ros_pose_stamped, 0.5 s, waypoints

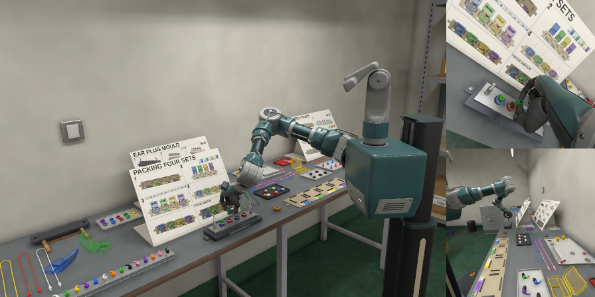R 518 -177 72, 3 -3 -100, 58 -81 4, 2, tips 18 34 106, 20 57 108, 7 45 63, -10 43 56, -22 42 51. Base. Camera 542 991 668, -1 -96 -27, -100 2 -5
pose: {position: {x: 0.5184, y: -0.1765, z: 0.0718}, orientation: {x: 0.952, y: 0.306, z: 0.008, w: 0.020}}
gripper: {position: 0.0017}
thumb: {thumb_x: 0.0180, thumb_y: 0.0339, thumb_z: 0.1063}
index: {index_x: 0.0199, index_y: 0.0565, index_z: 0.1078}
middle: {middle_x: 0.0067, middle_y: 0.0449, middle_z: 0.0628}
ring: {ring_x: -0.0100, ring_y: 0.0427, ring_z: 0.0560}
little: {little_x: -0.0217, little_y: 0.0416, little_z: 0.0506}
base: {forward: 0.0000, left: 0.0000, turn_left: 0.000}

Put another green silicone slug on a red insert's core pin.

pose: {position: {x: 0.5181, y: -0.1796, z: 0.0544}, orientation: {x: 0.952, y: 0.306, z: 0.008, w: 0.020}}
gripper: {position: 0.0000}
thumb: {thumb_x: 0.0181, thumb_y: 0.0388, thumb_z: 0.1035}
index: {index_x: 0.0205, index_y: 0.0498, index_z: 0.1039}
middle: {middle_x: 0.0067, middle_y: 0.0449, middle_z: 0.0627}
ring: {ring_x: -0.0105, ring_y: 0.0422, ring_z: 0.0566}
little: {little_x: -0.0213, little_y: 0.0416, little_z: 0.0505}
base: {forward: 0.0001, left: 0.0001, turn_left: 0.000}
